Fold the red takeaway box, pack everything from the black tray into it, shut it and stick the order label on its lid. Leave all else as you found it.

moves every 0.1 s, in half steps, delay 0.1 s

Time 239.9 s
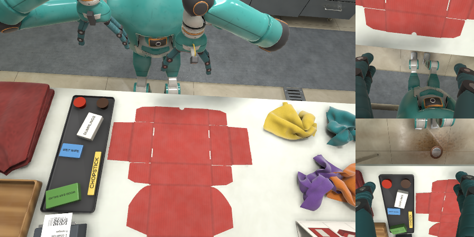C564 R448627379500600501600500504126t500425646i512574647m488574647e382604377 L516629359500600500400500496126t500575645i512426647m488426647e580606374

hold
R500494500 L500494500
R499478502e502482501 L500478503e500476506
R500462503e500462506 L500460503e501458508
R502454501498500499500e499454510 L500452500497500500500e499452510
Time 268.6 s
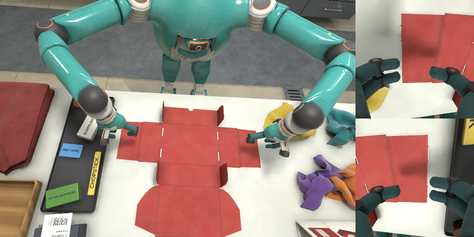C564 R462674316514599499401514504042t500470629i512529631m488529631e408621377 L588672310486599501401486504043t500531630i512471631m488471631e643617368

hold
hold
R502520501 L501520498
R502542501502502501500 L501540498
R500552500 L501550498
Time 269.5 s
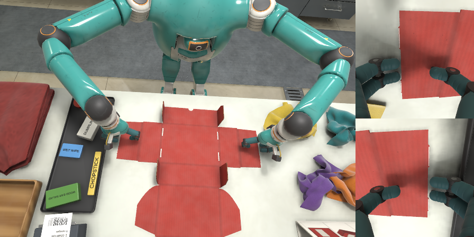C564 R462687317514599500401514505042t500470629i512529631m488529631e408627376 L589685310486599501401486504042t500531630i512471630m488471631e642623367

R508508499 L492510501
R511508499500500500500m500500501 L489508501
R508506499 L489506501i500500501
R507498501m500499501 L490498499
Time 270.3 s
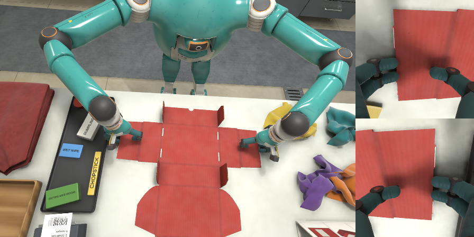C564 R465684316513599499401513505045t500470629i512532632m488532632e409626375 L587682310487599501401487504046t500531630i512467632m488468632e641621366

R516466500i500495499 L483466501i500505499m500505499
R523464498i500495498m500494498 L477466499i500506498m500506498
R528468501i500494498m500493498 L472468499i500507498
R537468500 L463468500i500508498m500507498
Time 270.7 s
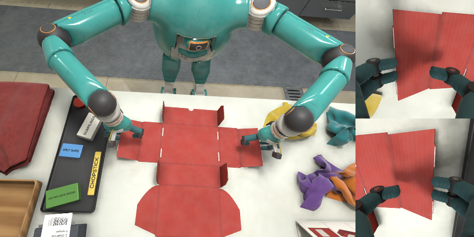C564 R467677316513599499401513505045t500470629i512532631m488533631e411622374 L584675310487599501401487504046t500531630i512467632m488467632e640618366

R544472498i500493498m500492498 L456472502m500508498
R548482499m500492499 L451480503i500508498m500508498
R551490499501500496500i500494499 L448488503i500508499
R547502498500500487500m500495501 L451504503501500511500m500505500
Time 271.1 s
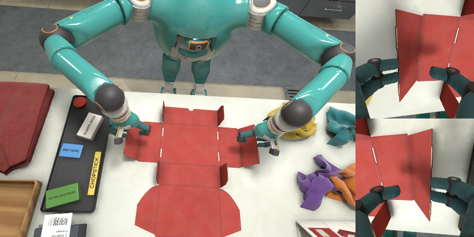C564 R475670316513599499401513505040t500470629i512527628m488527628e416620369 L576668310487599500401487504041t500531630i512473628m488473628e635616362

R544512498500500479500i500499502 L456514502502500523500i500502502m500502502
R542518497499500473500i500503503m500501504 L459518502504500527500i500498504m500498504
R541522498499500473500i500506504m500505505 L459522502504500527500i500495505m500495505
R531526497500500479500i500506503m500508506 L469528503502500523500i500492505m500492505
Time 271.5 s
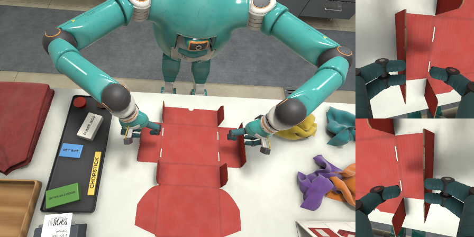C564 R485671316528596498404528505036t500470629i512524629m488522629e415625369 L566669311473596501404473504035t500531630i512478629m488478629e635620362

R520520498499500486500i500504501m500506503 L480520502500500516500i500494502m500495501
R494528500499500504500m500505502 L504528501500500497500i500495501
R475536502500500521500 L524536499500500479500i500496501
R470540501501500527500m500502500 L531542497499500470500m500499500
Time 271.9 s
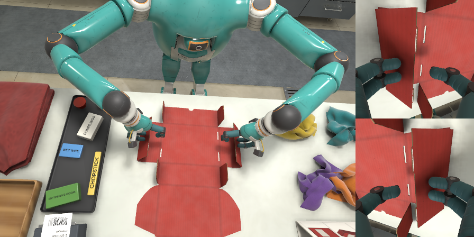C564 R485678316528596498404528504042t500470629i512529631m488530633e416627369 L566676311472596501404472504043t500531630i512470632m488472631e635622362

R473542501501500527500m500501499 L528542498498500472500i500500499m500499500
R482538500502500523500 L517536499498500477500i500501499
R493528499501500517500m500499499 L507528501500500484500e487496491
R500512500501500511500m500498499 L500512500499500489500
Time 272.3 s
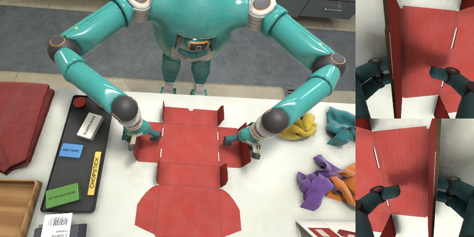C564 R481686316511599499401511504043t500470629i512529631m488531632e418628367 L570684311489599501401489504043t500531630i512470631m488470631e632623359

R502496501501500508500 L498496499498500490500
R504482501499500510500i500499499m500499499 L496482502499500492500
R508474499499500510500m500499499 L492474501501500490500i500501499
R514466499501500508500 L486466501501500490500
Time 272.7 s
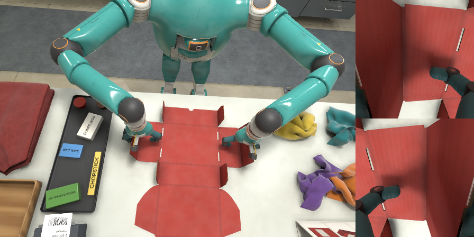C564 R481684316505600499400505504042t500470629i512529631m488530631e421626364 L570682311495600500400495504043t500531630i512470631m488470631e629620357

R518462500501500508500 L482462500499500492500m500501499
R527460499 L474458499i500502499
R534460500e528474482 L467460501m500502499
R537464500 L463464503m500502500
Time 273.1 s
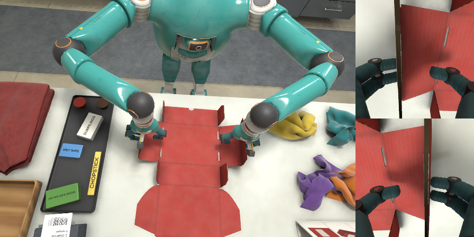C564 R487674316500600499400500504042t500470629i512529630m488530631e427621361 L564672311500600500400500504043t500531630i512470630m488470630e624616355

R533468499m500498499 L466468503i500502500
R500476500 L500476500
R463480500 L538480495m500502500
R442476503m500498500 L558476497m500501500
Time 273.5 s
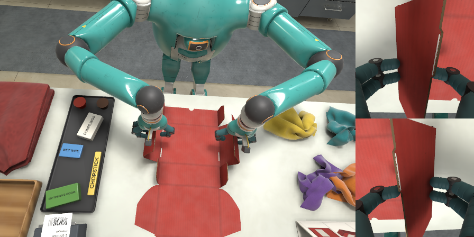C564 R487668315500600499400500504042t500470629i512529630m488529630e427618361 L564666311500600500400500504042t500531630i512472630m488472630e624613355

R438466505m500500501 L562468498i500499500m500499500
R455450504 L547450498m500499500
R477438502 L525438498
R489440501 L511440499
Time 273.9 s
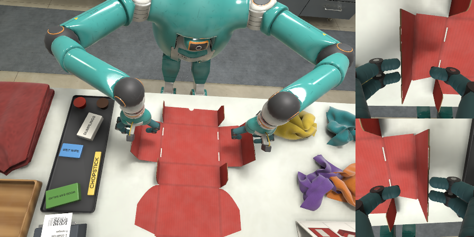C564 R477658316500600499400500504042t500470629i512529630m488529631e421614365 L574656310499600500400499504042t500531630i512471630m488471630e629609359

R494450500 L506452500
R497474500 L503474500
hold
R500500500i500500501 L498500499
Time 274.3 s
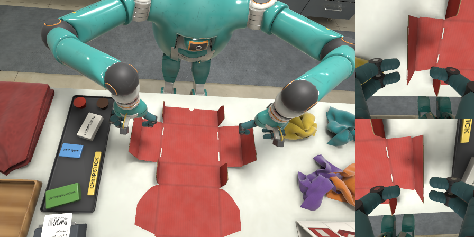C564 R476651316500600499400500504042t500470629i512529630m488529631e422611365 L575649311499600500400499504042t500531630i512471630m488471630e629607359

hold
Li500500501
Lt500504505i500495506m500495506
Lt500515513i500481514m500481514
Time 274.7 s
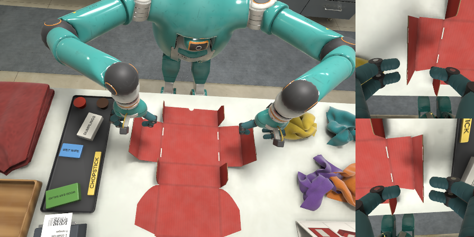C564 R476651316500600499400500504042t500470629i512529631m488529631e422611365 L575649310499600500400499504049t500533633i512467635m488467635e629606359

Lt500529516i500466516m500466516
Lt500534510i500463509m500463509
Lt500525503i500476502m500476502
Lt500516499i500489499m500489499
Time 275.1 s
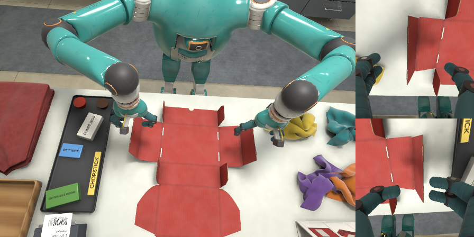C564 R476651316500600499400500504042t500470629i512529631m488529631e422611365 L575649310499600500400499504125t500570647i512428647m488428647e629606359

hold
hold
Rt500499501m500501500
Rt500495506i500505505m500506505
Rt500483514i500519514m500519514
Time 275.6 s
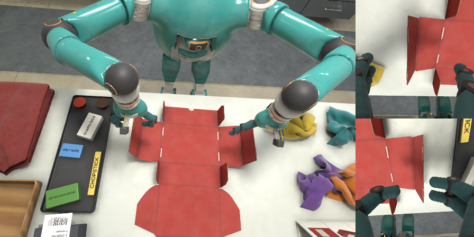C564 R476651316500600499400500504045t500468631i512530632m488530632e422611365 L575649310499600500400499504126t500575646i512426647m488426647e629607359

Rt500468516i500534516m500534516
Rt500463509i500537509m500537509
Rm500524502
Rt500487499i500511499m500511499
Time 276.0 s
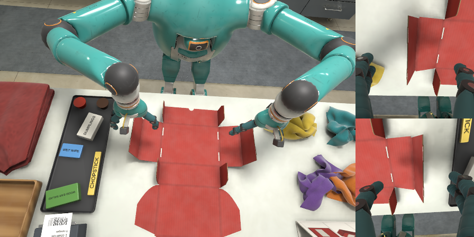C564 R476651316500600499400500504124t500430646i512571647m488571647e422611365 L575649310499600500400499504126t500575646i512426647m488426647e629607359

Rt500495499
hold
R503500500500498500500t500505500i500496500m500496500 L499500502t500496500i500505500m500504500
R520500498500478500500t500512500i500488500m500488500 L491500513497500500500t500488500i500512500m500512500
R542498497500454500500t500512500m500488500 L481500529494500500500i500511500m500512500
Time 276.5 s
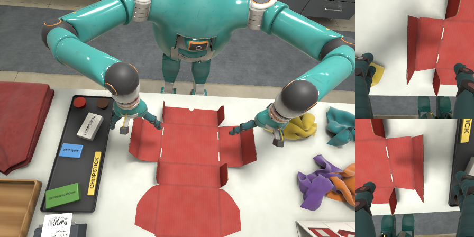C564 R477651316500600499400500501125t500429646i512571647m488571647e423611364 L574649311499600500400499504126t500572646i512429647m488429647e629606360

R564498496500432500500t500510499i500490499m500489499 L471500544490500502500t500491499i500510499m500511499
R578498498499416502500t500507500i500490500m500489500e552480473 L463500556489500504500t500493499i500510499m500511499e518488516
R582496499499408502500t500505500i500489500m500489500e559478471 L458500562488500505500t500494500i500511500m500511500
R581500498499408502500t500505500i500490500m500495500e560498470 L456500565488500505500t500494500i500512500m500513500
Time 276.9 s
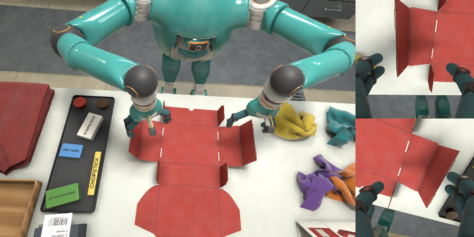C564 R492651315500600499414500449097t500442646i512556647m488555647e434609358 L567649321498600492400498504098t500559646i512444646m488445646e632604362

R578528495499410502500t500506500i500496500m500495500e559516471 L457506566489500507500t500493500i500512500m500513500
R572556493500412500500t500507500i500497500e549530476 L462512567490500505500t500492500i500512500m500512500
R556582493500426500500t500503501i500494500m500493500e538544480 L475522560495500503500t500492500i500512500m500512500
R542594494497442500500t500499500i500498500m500498500e524548487 L487528549t500491500i500512500m500512500
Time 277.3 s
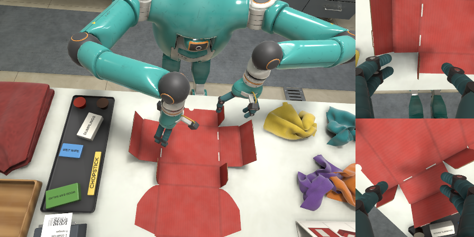C564 R509661314500600500471500404082t500449646i512548647m488548647e446615352 L558652337495598483400495504072t500550646i512460647m488462646e633604363

R529584496500456500500t500501500 L495528537t500491500i500512500m500512500
R521556497500470500500t500512499i500492500m500492500 L496520526t500491500i500511500m500505500
R510532498498484499500t500503499i500501500m500501500 L497512513t500489500i500505500m500505500
Lt500488500i500504500m500504500
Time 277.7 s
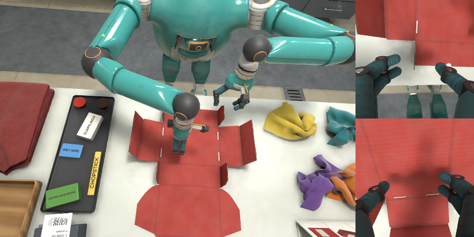C564 R514675314500600500495500400072t500455646i512543647m488543647e449622351 L557657343494598483400495504049t500538646i512473647m488471647e634605363

Rt500496500 L500500500t500488500m500503500
Lt500494499i500507499m500506499
Lt500497500i500501500m500501500
Lt500498500i500499500
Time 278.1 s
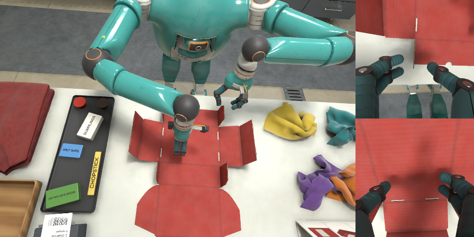C564 R514675314500600500495500400080t500451646i512547647m488547647e449622351 L557657343494598483400495504035t500528645i512477646m488476646e634605363

R500512500 L500514497
R503534500 L499542492
R503548500 L501560490499502502500m500499500
R501544498 L498560490
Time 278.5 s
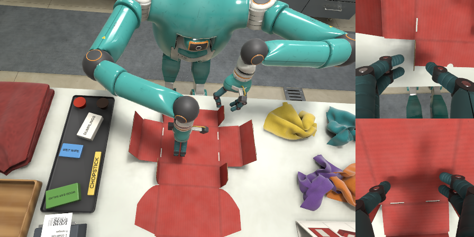C564 R514680314500600500495500400080t500451646i512548647m488548647e449625351 L557663342494598483400495504034t500527646i512475646m488475646e634609362

R501530498500502500500 L498544493500500500500
R500514500 L498518499
R499514502 L500504500
hold
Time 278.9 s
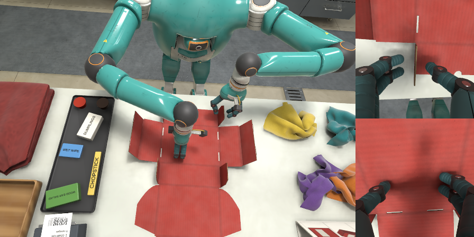C564 R515683314501600499495499400080t500451645i512548647m488548646e449626351 L557670341494598483400495505035t500526646i512475646m488475646e634613361

hold
hold
Ri500501500
Rm500501500 L501500496
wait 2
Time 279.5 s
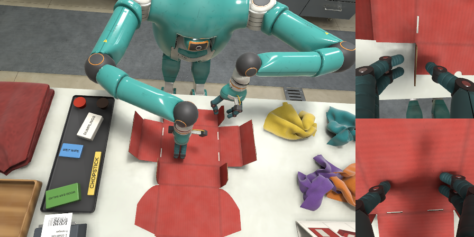C564 R515683314501600500495500400080t500451645i512548647m488548646e449627351 L557670340494598483400495505035t500526646i512475646m488475646e634613361

hold
Lt500495500i500505500m500505500
hold
Lt500495500i500505500
Rm500500501 Lt500495500i500505500m500505500
Lt500495500i500505500
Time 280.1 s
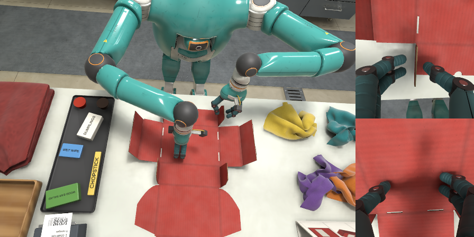C564 R515683314501600500495500400080t500451645i512548647m488548646e449627351 L557670340494598483400495505024t500521646i512480646m488479646e634613361

Lt500495500i500505500m500505500
Lt500495500i500505500m500505500
Lt500495500i500505500m500505500
Lt500495500i500505500m500505500
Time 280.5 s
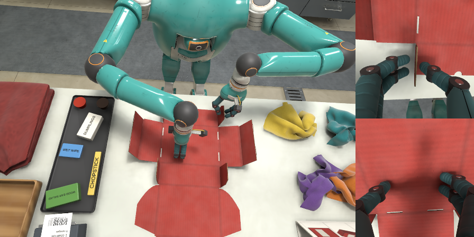C564 R515683314500600499495499400080t500451645i512548647m488548647e449626351 L557670340494598483400495505011t500514646i512486647m488486646e634613361

Lt500495500i500505500m500505500
Rt500501501 Lt500495500i500505500m500505500
Lt500495500i500505500m500505500
Lt500496500i500505500m500505500
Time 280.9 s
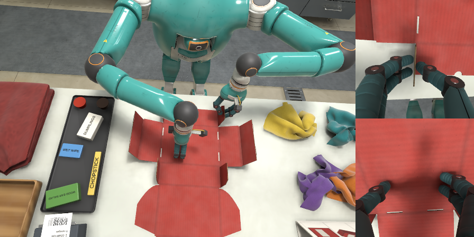C564 R515683314500600500495500400080t500451646i512548647m488548647e449626351 L557670340494598483400495505001t500509646i512491647m488491647e634613361

Lt500499500i500501500m500501500
Rm500501500 Lt500494497i500505498m500504498
Lt500488494i500509496m500508496
Lt500484492i500512494m500511495
Lt500485492
Ri500499500 L500498494506500500500i500512494m500511495
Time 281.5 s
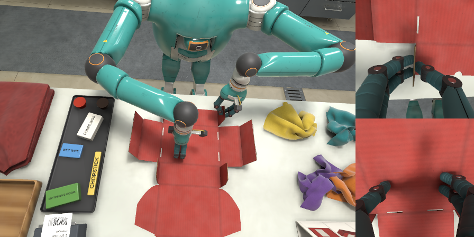C564 R515683314500600500495500400080t500451646i512548647m488548647e449626351 L557670340494598483400495505000t500507645i512493647m488493646e634613361

L499496486520500498500
L500494479531500497500
L499492473537500497500
L499494467542500497500e463504476
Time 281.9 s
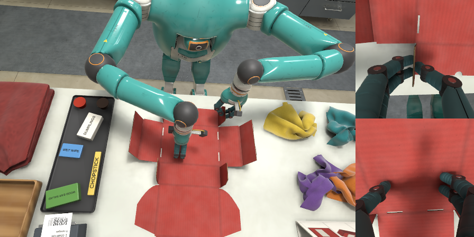C564 R515683314500600500495500400080t500451646i512548647m488548646e449626351 L557669338495600500400495504000t500506645i512493647m488493646e630614359

L497498463547500498500
Rt500500499 L497500463539500497500
L499504465521498497500
L499506465507498498500
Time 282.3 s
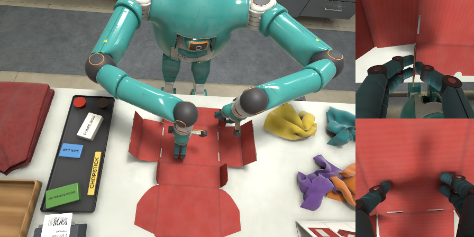C564 R515683314500600500494500400080t500451645i512548647m488548646e449626351 L556667331497595530400496502000t500506645i512493646m488493646e620616353

L498510462500498497500
Rt500500501m500500501 L498514462
L499518465498498496500
L499522470
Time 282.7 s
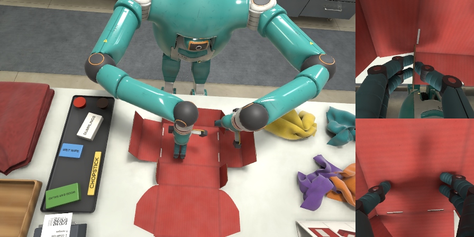C564 R515683314500600499494499400080t500451645i512548647m488549647e449626351 L556669324497595532400497501000t500506645i512492647m488493646e615617351

L499524473497500497500
L499526476497500497500
L498526480t500487494i500514494
Rt500499501 L500524484498500496500
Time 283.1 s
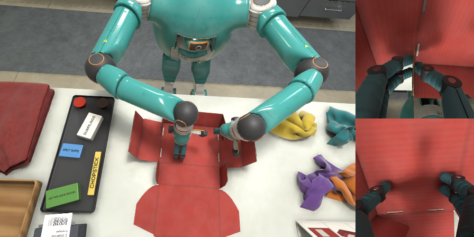C564 R515683314500600499494499400080t500451645i512548647m488549647e449626351 L556673319499595532400499501000t500506645i512492647m488493646e611619349

L500522487
Rm500499500 L499518492
hold
hold
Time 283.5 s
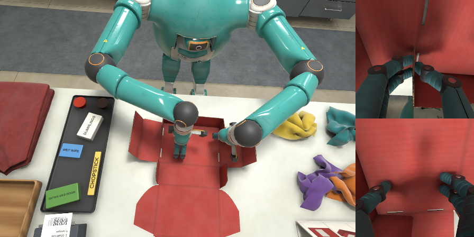C564 R515683314501600500494500400080t500451646i512548647m488548647e449626351 L555676316500595532400500501000t500506645i512492647m488493646e609620349

hold
Rt500499500 Lt500481489i500519490m500515493
R499510502 Lt500479488i500521489m500516492
R499486504
R499454510
R501420517
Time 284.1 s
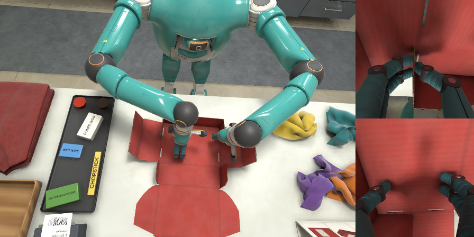C564 R515681314500600500494500400080t500451646i512548647m488548647e449624351 L555676316500595532400500501000t500506645i512492647m488493646e609620349

R502410528
R504428551
R506458568t500501500
R504514561
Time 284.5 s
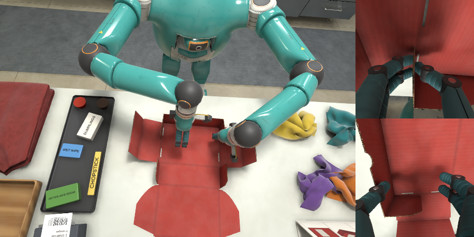C564 R515664323500600499494499400080t500451646i512548647m488548647e446617352 L555676316500595532400500501000t500506645i512492647m488493646e609620349

R502564538
R501586508
R500582487
R499564483
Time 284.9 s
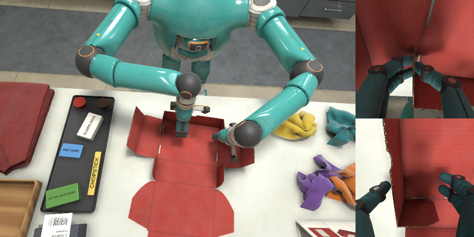C564 R515677329500600500494500400080t500451646i512548647m488548647e444625352 L555676316500595531400500501000t500506645i512492647m488493646e609620349

R498542487
R499522492
Ri500501500m500501500 Li500521488m500516493
hold
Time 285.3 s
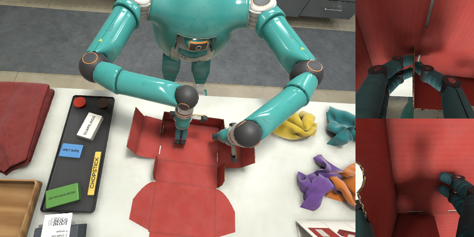C564 R515683327500600499494499400080t500450646i512547647m488547646e444627352 L556676316500595531400500501000t500506645i512492647m488493646e609620349

R498514499t500501500
Rm500502501
Ri500502500 Lt500486492i500516492m500511495
Rm500502501 Lt500496498i500505498m500503499
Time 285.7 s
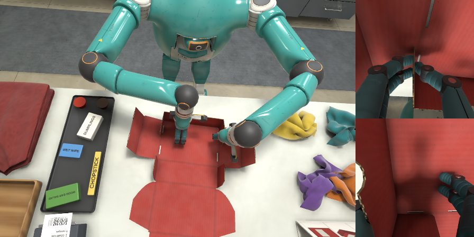C564 R515684327500600498494498400080t500451646i512547646m488547646e444627352 L556676316500595531400500501000t500506645i512492647m488493646e609620349

Rm500503501 Lt500501500i500499500m500499500
Lt500502500i500498500m500498500
Lt500503500i500497500m500497500
Lt500504500i500495500m500496500
Ri500499500m500504501 Lt500514500i500488499m500487500
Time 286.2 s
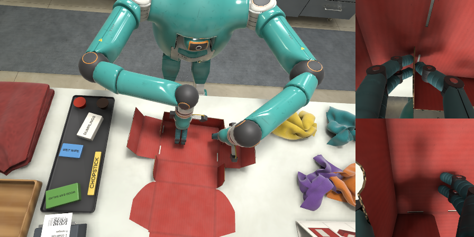C564 R515684327500600498494498400080t500451646i512549646m488547646e444627352 L556676317500595531400500501002t500510645i512489647m488490646e609621349

Lt500516500i500486499m500485500
hold
Lt500506500m500494501
Rt500501500
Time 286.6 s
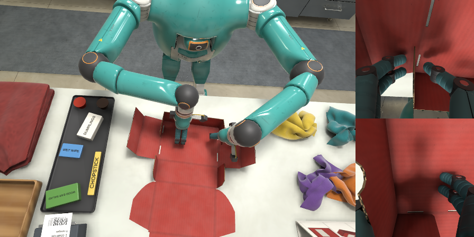C564 R515684327500600498494498400080t500451646i512548646m488547646e444627352 L556676317500595531400500501033t500526645i512476646m488476646e610621349

Rm500505501
L499498492
L498486472
L493472449494500500500
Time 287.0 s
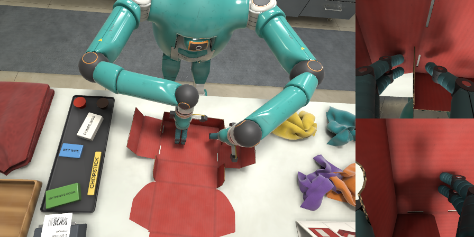C564 R515684327500600498494498400080t500451645i512548646m488547646e444627352 L556675315500595531400500501034t500526645i512475646m488475647e608620348

Rm500506501 L490466431480502502500
L489464420462506505500
L491470421447508507500
L494476427438508508500
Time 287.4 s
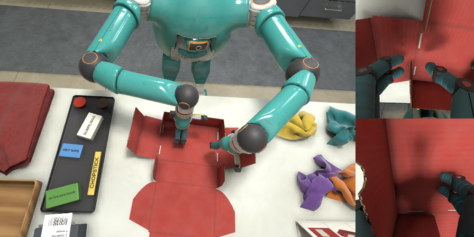C564 R515684327500600498494498400080t500451645i512548646m488547647e444627352 L553668300498599511400498504034t500526645i512475646m488475647e605615348

L493482431438508508500
Rm500507500 L492488438445508506500
L493512455466506506500
L495528475486502504500
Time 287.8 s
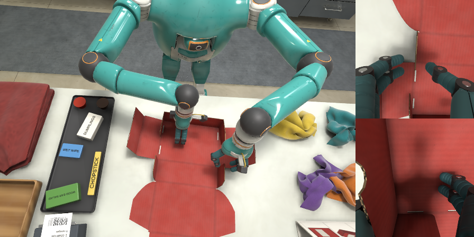C564 R515684327500600498494498400080t500451645i512548646m488547647e444627352 L552664285494595469401497511034t500526645i512475646m488475647e612614350

L498522487
hold
hold
Rm500505501 L501502498
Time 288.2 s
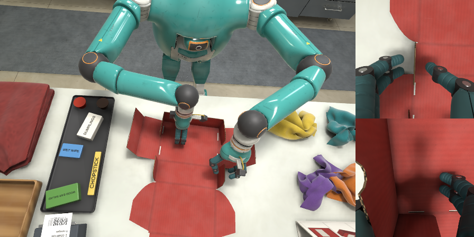C564 R515684327500600498494498400080t500451645i512548646m488549646e444627352 L552668283492594466401496511034t500526645i512475646m488475647e612616350

hold
hold
Rm500504501 L501504498
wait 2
Lm500501500
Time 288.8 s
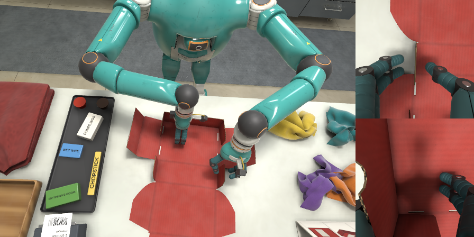C564 R515684327500600498494498400080t500451645i512548646m488549647e444627352 L552668283492594466401496511034t500526645i512475646m488475647e613616350

Lt500496500i500504500m500506500
hold
Lt500496500i500504500m500506500
Rm500503500 Lt500496500i500504500m500506500
Lt500496500i500504500m500506499
